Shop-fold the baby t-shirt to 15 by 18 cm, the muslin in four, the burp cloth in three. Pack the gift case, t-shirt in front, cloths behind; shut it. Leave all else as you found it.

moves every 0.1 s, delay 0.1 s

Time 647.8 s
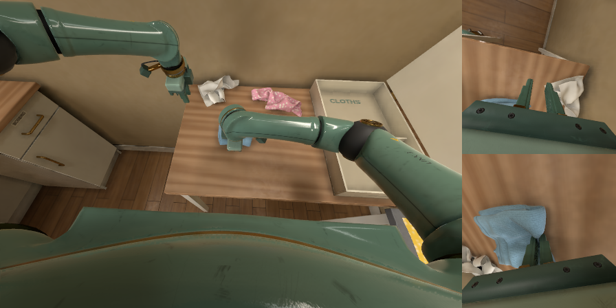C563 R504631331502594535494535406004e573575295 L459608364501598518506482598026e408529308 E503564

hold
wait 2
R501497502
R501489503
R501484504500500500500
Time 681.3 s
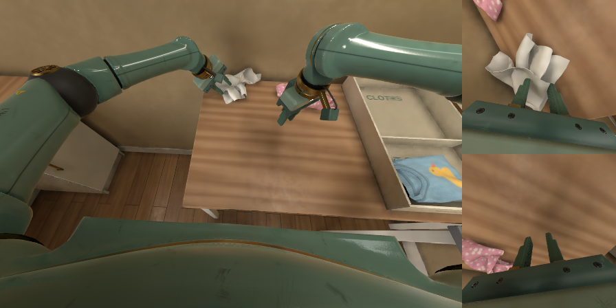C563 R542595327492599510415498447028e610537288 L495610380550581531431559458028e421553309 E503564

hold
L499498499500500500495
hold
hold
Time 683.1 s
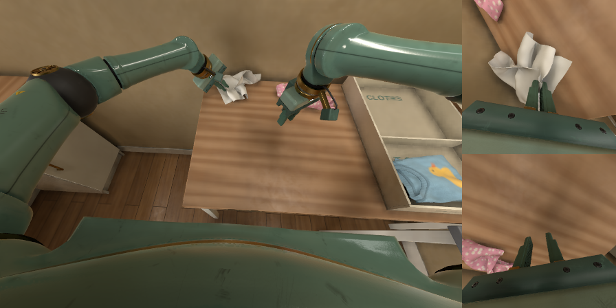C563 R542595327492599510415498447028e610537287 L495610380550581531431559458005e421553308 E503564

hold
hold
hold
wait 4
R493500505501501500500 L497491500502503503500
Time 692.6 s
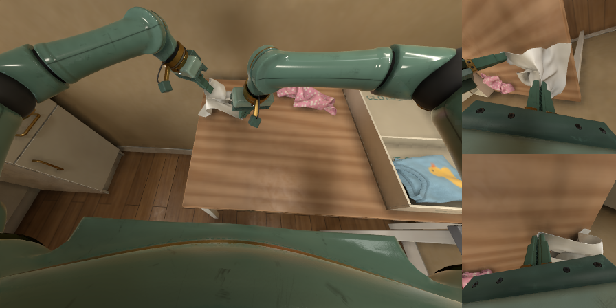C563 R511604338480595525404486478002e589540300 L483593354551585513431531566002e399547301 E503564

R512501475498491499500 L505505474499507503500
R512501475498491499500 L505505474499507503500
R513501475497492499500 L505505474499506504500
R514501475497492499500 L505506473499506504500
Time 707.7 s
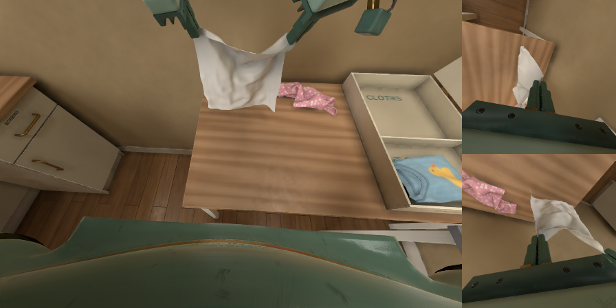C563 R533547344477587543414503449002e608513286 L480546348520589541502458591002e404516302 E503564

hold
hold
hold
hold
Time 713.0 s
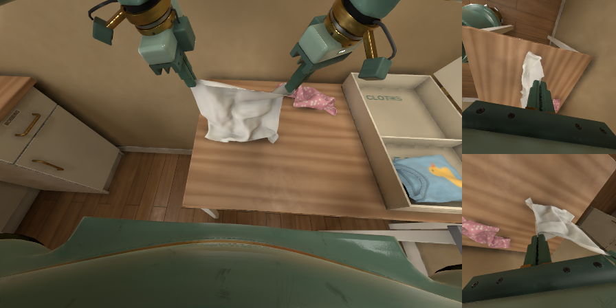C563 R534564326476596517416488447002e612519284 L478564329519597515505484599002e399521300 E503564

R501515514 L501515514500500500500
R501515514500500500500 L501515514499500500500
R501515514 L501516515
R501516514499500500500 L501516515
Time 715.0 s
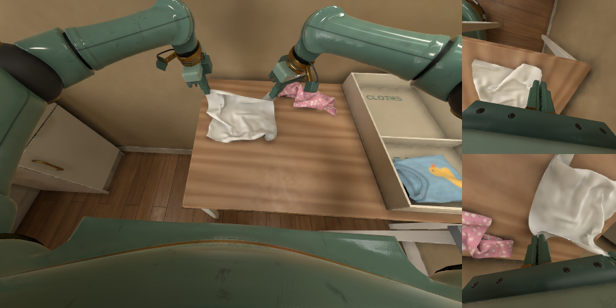C563 R536599358476596515416487447002e598541296 L480599361519597513505486599002e414544308 E503564

R501515515501500500500e490507505 L501515516
R501514515502500500500e490506505 L501514515502500500500
R501513516 L500513515
R501513515502500500500 L501512515502500500500
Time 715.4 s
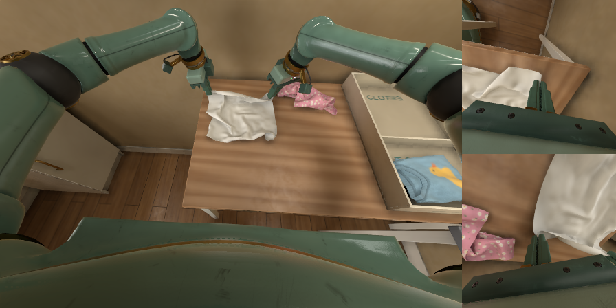C563 R537605364476596516416487447002e593544297 L480605367519597514505485599002e418548309 E503564

R501514515502500500500 L501513515502499500500
R501512514502500500500 L501512514
R500507509 L500508509502500500500
hold
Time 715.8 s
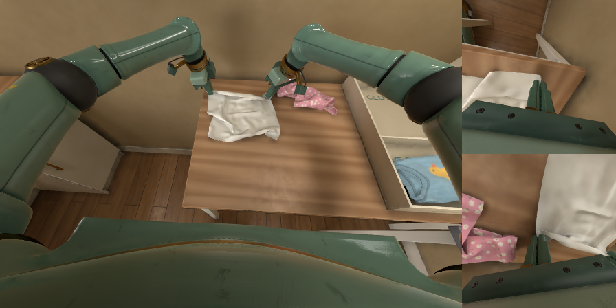C563 R537610370475595518416488447002e589548299 L480610373518597516505483598002e423551309 E503564

R500499499501500500500
hold
hold
hold
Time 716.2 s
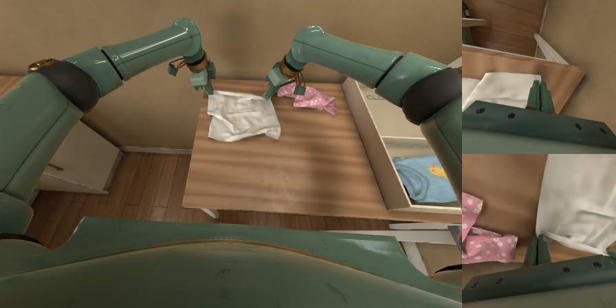C563 R537610370475595519416489447002e589548299 L481610373519597517505482598002e423551309 E503564

R500499500497507502500 L500499500499500500500
R500499500495513503500
R500500501493517504500 L501500500499500500500
R500500500493517504500 L501500499499500500500
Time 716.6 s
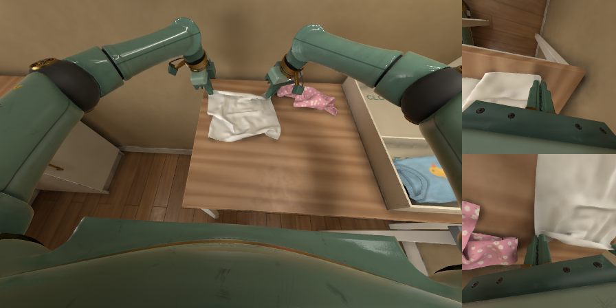C563 R537610370475595517411484458002e588547299 L480610373518597516505483598002e424551310 E503564

R500499500493517505500 L500500499499500501500
R501499500494516505500 L500500500499500501500
R501500500494516504500
R500500500493517504500 L500500500499500500500
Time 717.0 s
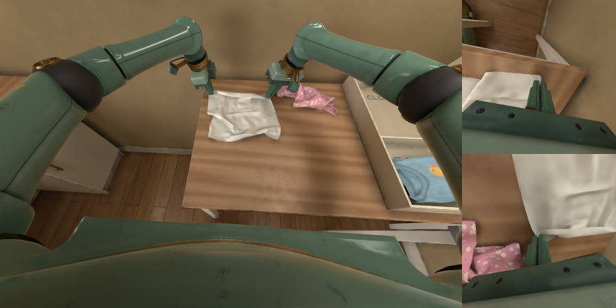C563 R537611370472595514405474482002e587547300 L481610374518597514505484599002e425551310 E503564

R500499500493517504500 L499500500498500500500
R500499500493517505500 L500500500
R500500500493517505500 L501500500499500501500
R500500500494516504500 L500500500499500501500
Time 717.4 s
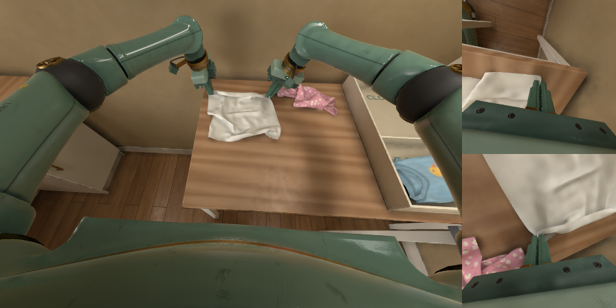C563 R537611370469594511406468509002e587547300 L481611374518598512505486599002e426551310 E503564

R500500500494516504500 L500500500
R500500500493516504500 L500500499499500500500
R500500500493517505500e499497501 L500500499
R500500500494517504500 L500500500498500501500
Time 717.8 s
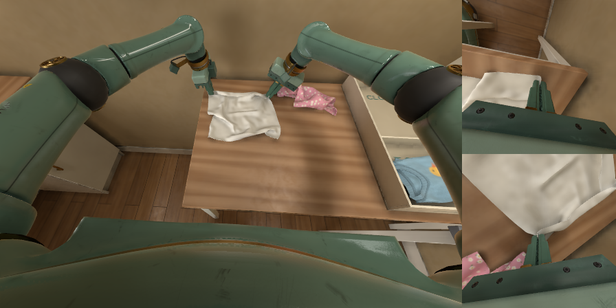C563 R537611371465593510414464537002e586547300 L481611374517598511505488599002e428551310 E503564

R501499500494517504500 L500500500
R500500500493516505500
R500500500493516505500 L500501500499500500500
R500500500493517504500
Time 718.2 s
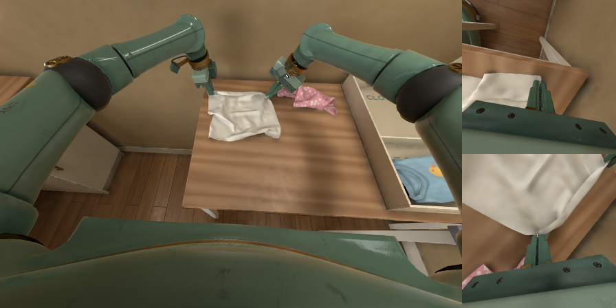C563 R537611371461592509428463559002e586547300 L481611374516598509506490599002e430551311 E503564

R501500500493517504500 L500500500499500500500
R501500500493517504500 L500500500499500501500
R500500500494516504500
R500500500494516504500 L500500499499500501500
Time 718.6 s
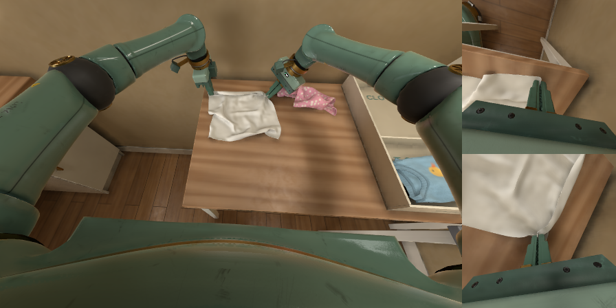C563 R537611371458590510447466578002e587548300 L481612374515599508506492599002e432551311 E503564

R500500500493517505500 L500500500498500500500
R501500500493517505500
R501500500493516504500 L500500500499500500500
R500500499494515504500 L500500499499500501500
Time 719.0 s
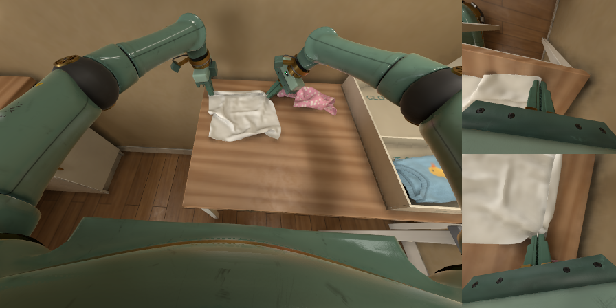C563 R538612371455588512470472591002e589548299 L481612374515599505506494600002e433551311 E503564

R500500499496510502500
R500500500
hold
hold
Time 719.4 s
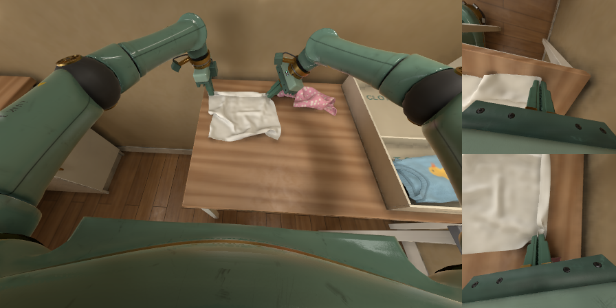C563 R538612372454588513478475594002e589548299 L481612374514599505506494600002e434550311 E503564

R501499501501500498515 L500500502501500500508
R501499503502500496517 L500500503502500501517
R501499504502501496500 L500499504503500502500
R502499504501501495509 L500499504503500502509
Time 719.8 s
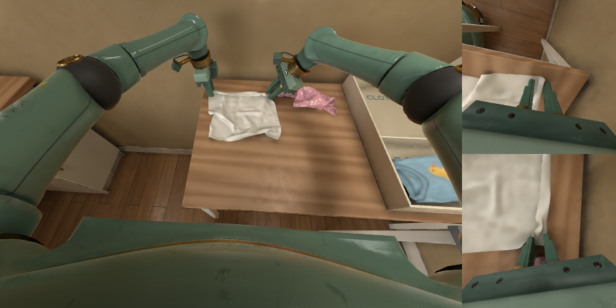C563 R538612373458589514478474594019e589547299 L481612376513599507506492600019e435550311 E503564

R502499504501501495500 L500499504502500501500
R501500503501500495500 L500500504502500501500
R501499502 L500499502502500501500
hold
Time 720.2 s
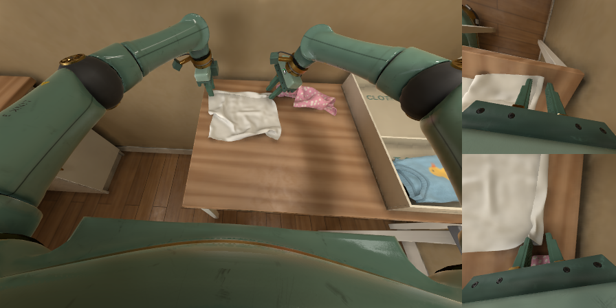C563 R539612374463592515477475594028e586545300 L481612377512599510506489599028e436550311 E503564

hold
hold
R499500500500505496500e497492503 L500500501501500500500
R499501501499511492500 L501500501501500501500
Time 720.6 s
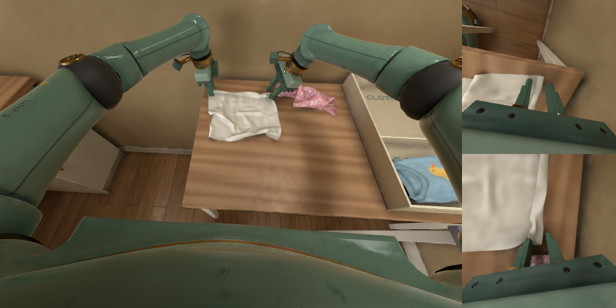C563 R539612374466592516478475594028e586544301 L481612377511599511506489599028e435550311 E503564

R498500502498513491500 L501501501502500502500
R498500502498513491500 L501500502
R498500502498512491500 L501501502502500501500
R498500502498512491500 L501500502502499501500
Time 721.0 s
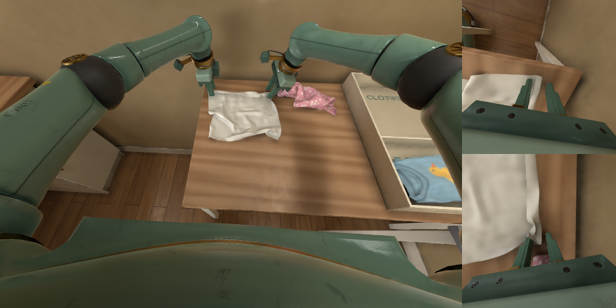C563 R538612375481596518493480598028e580540303 L481613378509599513506487599028e437550311 E503564

R499499505501508494500 L501500504503499501500
R500500507503504497500 L501499507503500500500
R500500509504502500500 L501499507504500500500
R500500509505502500500 L500500507504500500500
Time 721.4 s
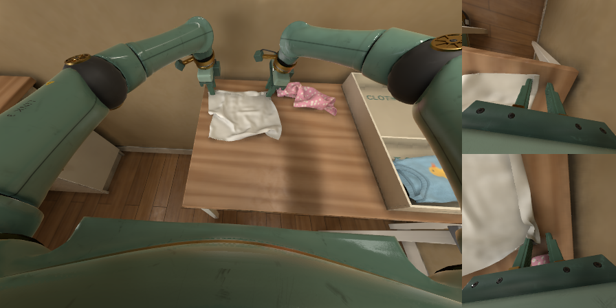C563 R538612378488597521500479598028e577539304 L482613380509598516506483598028e437550311 E503564

R500500510505502500500 L500500507504500500500
R501501510505501500500 L500500508504500500500
R501501510505501500500 L500500508504500500500
R501502510505502500500 L500501508504500500500
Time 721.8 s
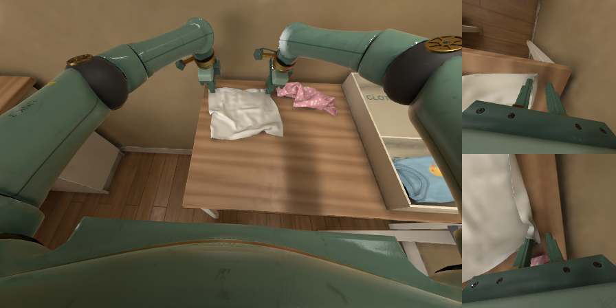C563 R538612382488595529503471596028e575540304 L482613384509597522506477597028e438550312 E503564

R501502510505502500500 L501501508504500499500
R501502510505501500500 L501501508504500499500
hold
R500503503
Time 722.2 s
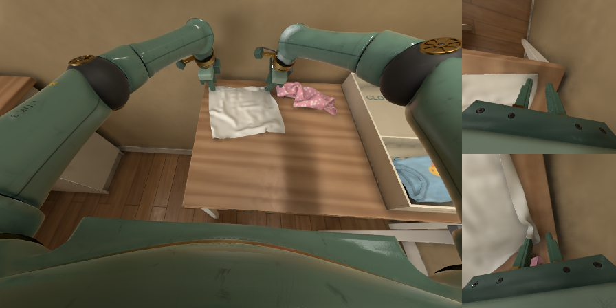C563 R538611386489593534505466594028e575541304 L482613387509596527505473596028e439551312 E503564

L500502501501500500500
hold
hold
hold
R500497499500500500500 L500496499
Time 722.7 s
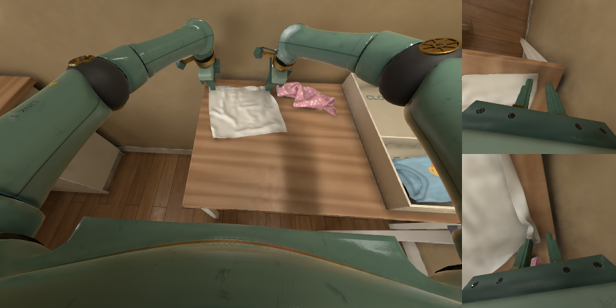C563 R538611386489593534505466594028e574541305 L482612387509596528505472596028e439551312 E503564

R500490498499500500500 L500489498499500500500
R500484497498500501500 L500483498
R499483495497500501494 L501482497499500500494
R497489492496500500500 L504488494498500500500
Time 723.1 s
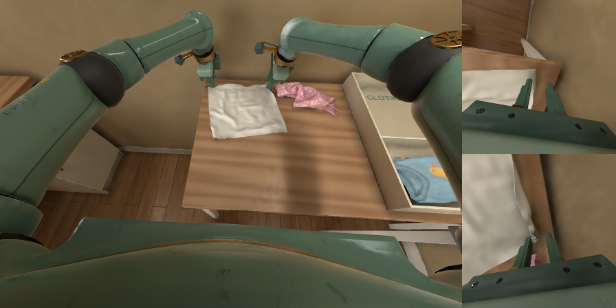C563 R538607385488594532505468595028e576539304 L482608386509596527505473596028e437549312 E503564

R495496489495501500490 L508495490496500500493
R494499487495501501500e501494500 L510498488496500500500
R494499486495501501495e501494500 L510497487496500500494
R494499486494500500500e499496500 L510497487496500500500
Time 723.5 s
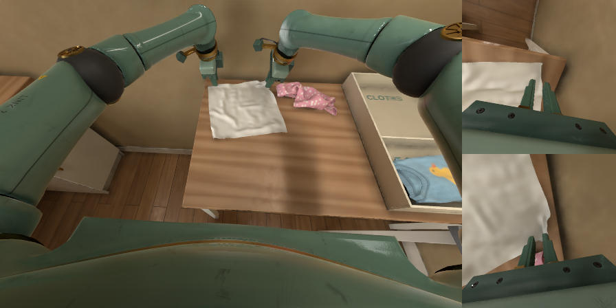C563 R536605380488596525506475597011e576535304 L486606382509597521505478597010e438547312 E503564

R494500486494501500496e499498500 L510498488496500499497
R494499486494501501500e499498501 L510499488496500499500
R494499487495501501500 L509498488497501500500
R496499491 L506498491498501500500
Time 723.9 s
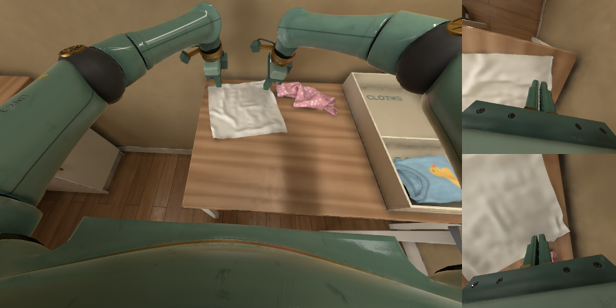C563 R533605375487598518508483598003e576534304 L490605377510598516506483598005e439547312 E503564

R498500497498500500500
L500500500
L500500500
R500499498500499500500
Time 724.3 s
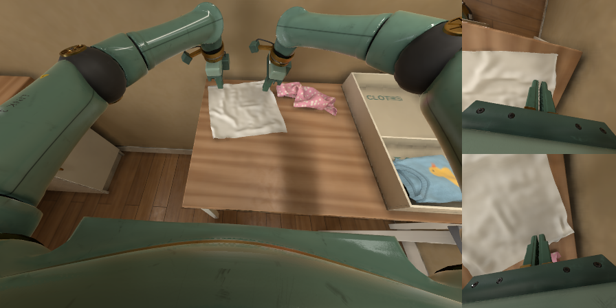C563 R533606374487598516508485599003e575535304 L490605376510598515506484599005e439547312 E503564

R502497495501492499500 L500498495
R504496493501485498506 L499498491499499500504
R505495491501482498500 L498498489
R504496490501481497500 L498498489499499500500
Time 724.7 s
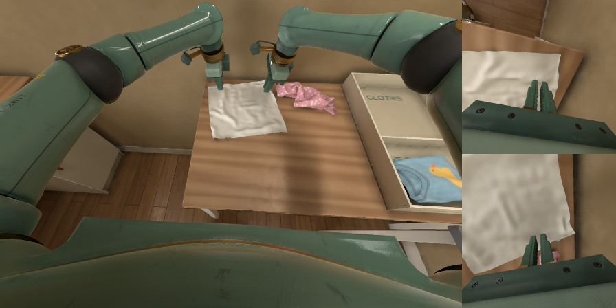C563 R534605372487598515493484598008e578534304 L490605374510598515505485599008e437547312 E503564

R504495491501481497500 L499497489
R504495491501481497504 L499497489499500500505
R505495491501481498500 L499497489498500500500
R504496490501482498500 L499498489
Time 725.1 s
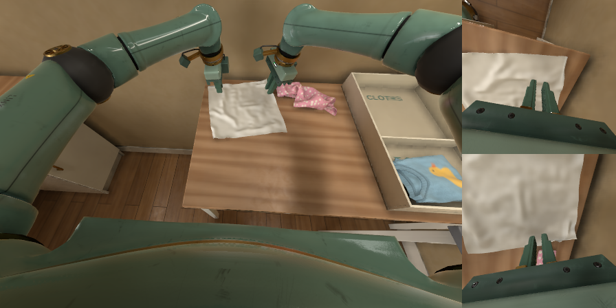C563 R536603368487598513466483593012e582533303 L490604370510599514505485599013e433547312 E503564

R505496490501482497500 L499497489499499501500
R504495490501481497504 L499497488499499501503
R504495491500481497500 L498497489
R504496491500481497500 L498498489498499500500
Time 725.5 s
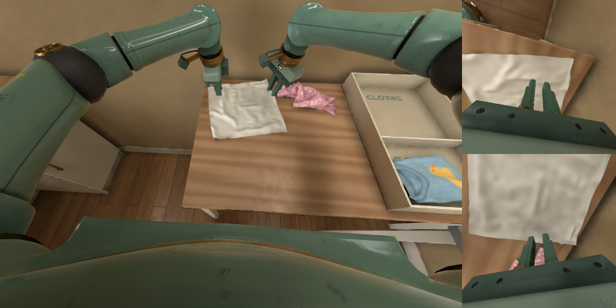C563 R538601365488599512442483580016e586533301 L489603365509599513504487599016e430546312 E503564

R504496491501481497500 L499498489e494495500
R505495491501482498504 L499498489499500500505
R505495490501481498500e508495497 L499497489499500500500
R504496490501481497500 L499497489
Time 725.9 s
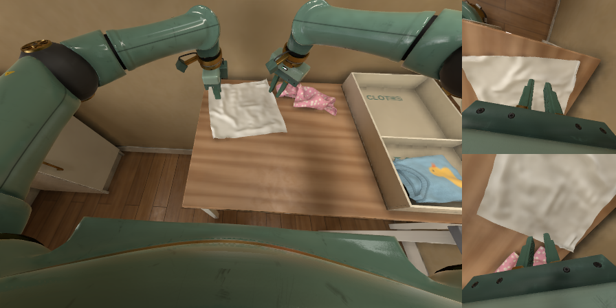C563 R540599361489599510420485558020e590532300 L488602360509599511503489599021e426545311 E503564

R504496491501481497500 L499498489498499500500
R505495491500481497504 L498498489498499500504
R505495490500482497500 L499497489
R504495490501482497500 L499497489
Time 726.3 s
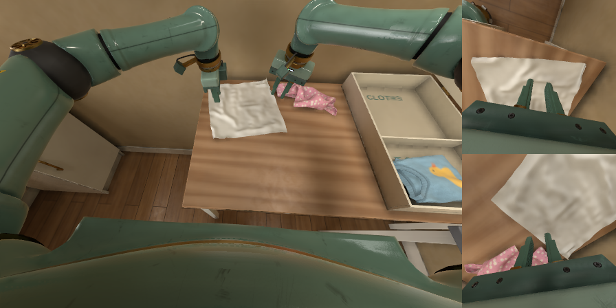C563 R541598357490599508408488537024e593531299 L488601357509599509502491600025e424544311 E503564

R504496490501481497500 L499498489499499501500
R504496491501481498504 L498498489498499501504
R505496491501481498500 L499497489
R504496491501481497500 L499498489499500500500
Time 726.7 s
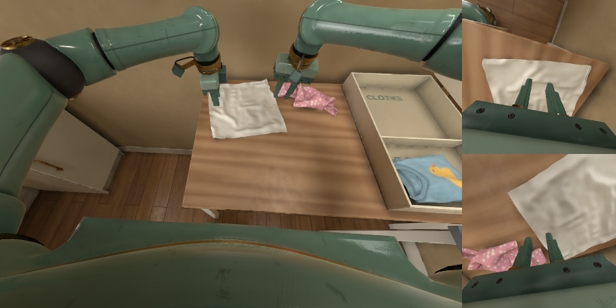C563 R543596353492599508401492507028e597531296 L487600352508599508501492600029e421543310 E503564

R503499490500481497500 L500499489499499500500
R501503490500481499500 L499501489
R501505490500481500500 L500503489499499500500
R501505491500480499500 L500503488
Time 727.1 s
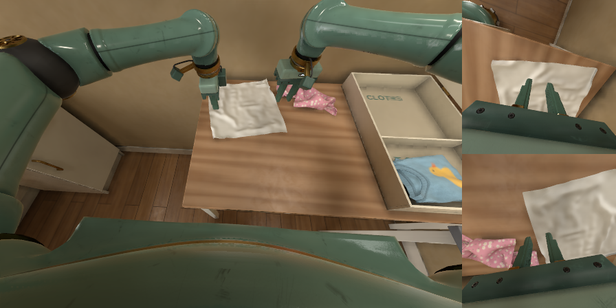C563 R544597350493600507402494483028e599532296 L487601348508599507500493600029e420543310 E503564

R501505490500480499500 L500503489499499500500
R500505490501481499500 L500503489
R501505490501481499500 L500503489498499500500
R501504491500481499500 L500502488
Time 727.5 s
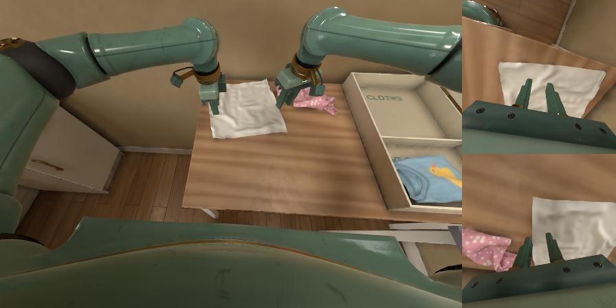C563 R545599346493600506412496453028e601535294 L487602343508600505499495600029e418543310 E503564

R501505490500480499500 L500503488499499501500
R500505490500480500500 L500503488
R501505490500480500500 L500503489499499500500
R501505490500481499500 L500503489
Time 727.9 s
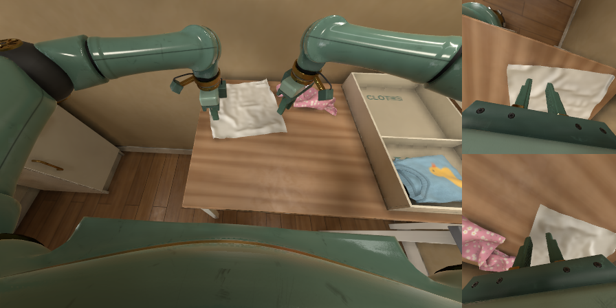C563 R545601342492600503429497430028e603538293 L487604338507600504498496600029e417544309 E503564

R501505490501481499500 L500503489498499500500
R500504491501481499500 L500502489
R501505491500480499500 L500502489
R501505490500480499500 L500503488499499501500
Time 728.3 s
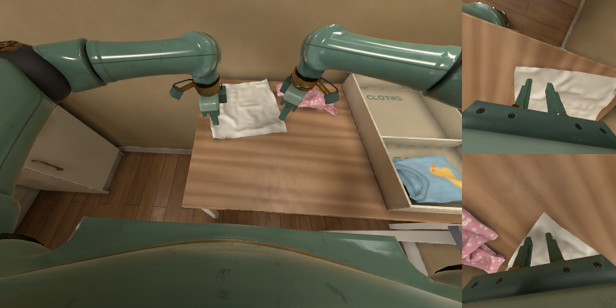C563 R545604338493600502451499413028e605541291 L487605334507600503497497600029e416544309 E503564

R501505490500480500500 L500504488
R501505490500481500500 L500503489
R501505491501481499500 L500502489499499500500
R500504491501481499500 L500502489
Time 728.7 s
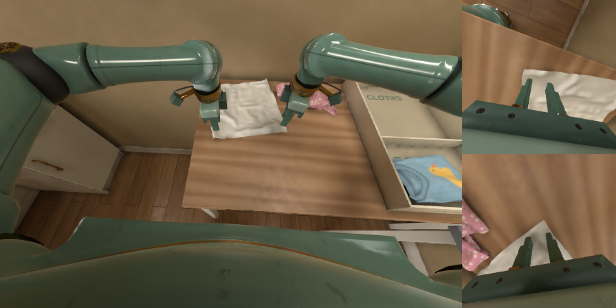C563 R546606334494600501478500403028e606543290 L487606329506600502495499600029e415544309 E503564

R500505490500480499500 L500503489499499500500
R501505490500482499500 L500503489
R501503494500488500500 L500502493499500500500
hold
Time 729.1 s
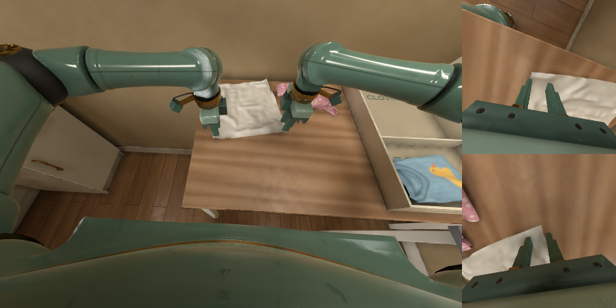C563 R546608331495600500501500400028e607545289 L487608326506600501495499600029e415545308 E503564

hold
hold
R500503499500499498500 L501503498500499502500
R501507499500498497500 L501508496500499503500
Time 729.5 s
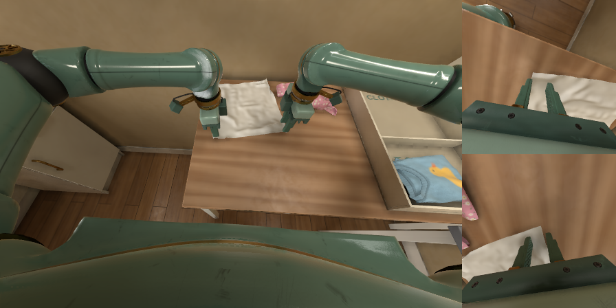C563 R546608331495600500503500400028e607545289 L487608325506600500495500600029e415545308 E503564

R502509500500498496500 L502510496501499504500
R503509500500498496500 L501510496501499503500
R501508499 L501508497500499502500
R500507499 L500507499
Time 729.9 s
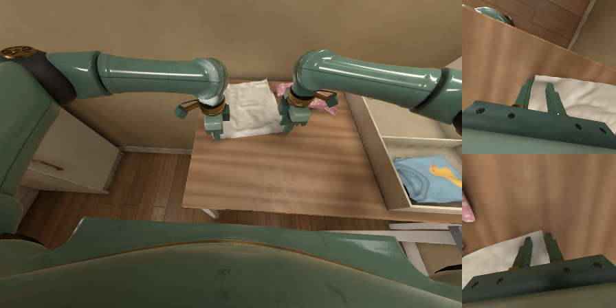C563 R547612331500600499506499400028e605547290 L488612324501600501493499600029e418546309 E503564

R500505500 L500506500
R500505500 L500506499
R500503499 L500504499
hold
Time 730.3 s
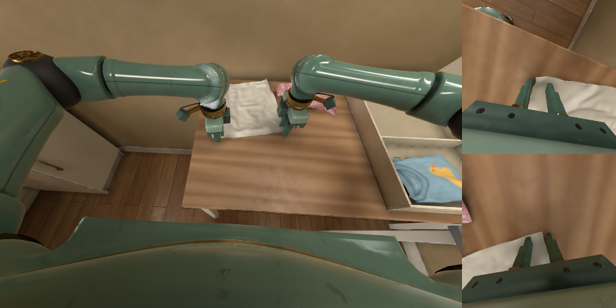C563 R547614331500600500506500400028e605548290 L488614324501600501493499600029e418548309 E503564

hold
R500503500500500500496 L500502500500500500496
R500503501500500500492 L500502501500500500492
R500503501499500500500 L500502501499500500493
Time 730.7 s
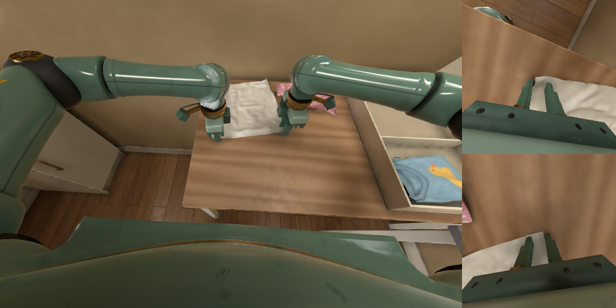C563 R547614332500600501506501400020e605548290 L488614324500600501492499600020e418548309 E503564

R500503501499500500494 L500502501499500500493
R500503502 L500502502
R500503501499500500497 L500502502500500500497
R500503502 L500502502
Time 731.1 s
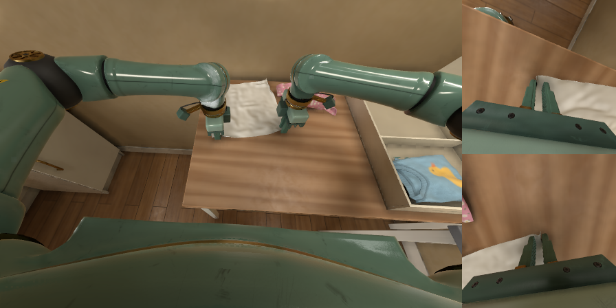C563 R547614332500600500506500400011e605548291 L488614325500600501492499600011e419548309 E503564

R500503502500500500497 L499502502500500500497
R500503502500500500500 L499502503
R500503502500500500497 L499502503500500500497
L500502502
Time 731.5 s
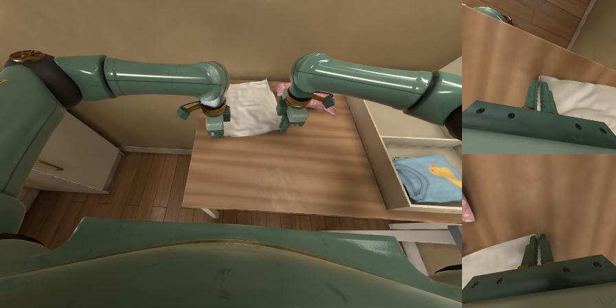C563 R546614333500600500506500400002e604548291 L488614326500600501492499600003e419548310 E503564

R501503502 L500503501
R501503502 L499502502
R501503503
L500502502
